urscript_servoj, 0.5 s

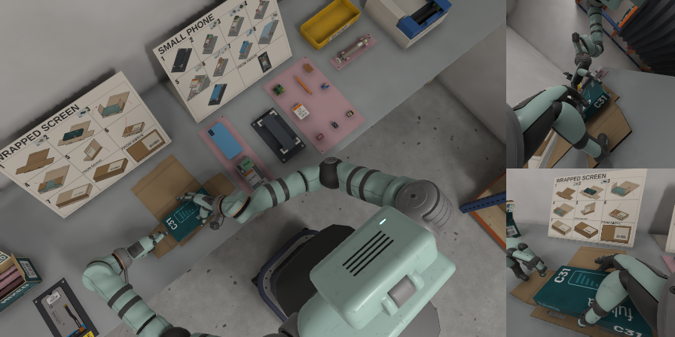R joints 52 8 -56 88 25 -67 120, 500 169 822, 6 70 -71, 99 -11 -3, 81, tips -3 -2 102, 20 105 96, 3 91 104. L joints 41 42 -10 56 147 -118 -56, 509 289 804, -3 -45 -89, 6 89 -45, 37, tips 14 -4 94, 13 -72 95, 5 -36 62. Torso joints 213. Base. Camera 247 136 1984, 19 -17 -97, -69 -72 0
servoj([0.9039, 0.1345, -0.9719, 1.5289, 0.4294, -1.1610, 2.0915]) # right
rq_move(0) # right
set_thumb([-0.003, -0.002, 0.102]) # right
set_index([0.020, 0.105, 0.096]) # right
set_middle([0.003, 0.091, 0.104]) # right
servoj([0.7085, 0.7366, -0.1764, 0.9750, 2.5624, -2.0597, -0.9726]) # left
rq_move(136) # left
set_thumb([0.014, -0.004, 0.094]) # left
set_index([0.013, -0.072, 0.095]) # left
set_middle([0.005, -0.036, 0.062]) # left
set_torso([0.213])
set_base([0.000, 0.000, 0.0000])

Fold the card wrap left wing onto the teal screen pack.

servoj([0.9034, 0.1351, -0.9717, 1.5303, 0.4293, -1.1617, 2.0918]) # right
rq_move(27) # right
set_thumb([-0.002, 0.011, 0.103]) # right
set_index([0.020, 0.106, 0.096]) # right
set_middle([0.003, 0.076, 0.105]) # right
servoj([0.7192, 0.8130, -0.2215, 1.1059, 2.4024, -2.0089, -0.8942]) # left
rq_move(141) # left
set_thumb([0.013, -0.005, 0.094]) # left
